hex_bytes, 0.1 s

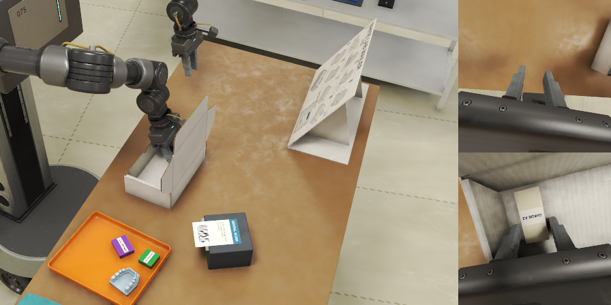R -65 1227 1176, 32 94 -14, -40 0 -92, 48. L -36 1096 1426, 15 98 -8, -44 0 -90, 30. Base. Camera 2067, 5 71 70, 100 -7 0

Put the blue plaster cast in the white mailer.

80080080080080080080B800800800800800800B9D800800800
